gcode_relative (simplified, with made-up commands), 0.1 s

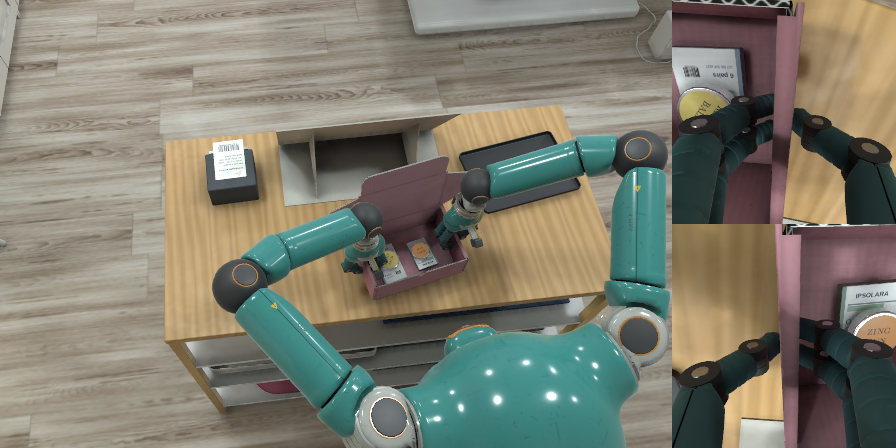R 441 -118 888, 0 5 -100, -2 100 5, 4, tips 0 -9 144, 12 12 146, -12 12 146. L 440 105 886, 0 -4 -100, 0 100 -4, 4, tips 0 11 145, 12 -10 146, -12 -10 146. Base. Camera -92 371 2203, 44 -16 -88, -33 -95 1

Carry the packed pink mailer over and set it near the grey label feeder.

T1 G91 G1 X0.0 Y0.0 Z0.0 A0.0 B0.0 C0.0 S0.0
T2 G91 G1 X0.0 Y0.0 Z0.0 A0.0 B0.0 C0.0 S0.0
M100 (base) -2.8 8.6 -0.6
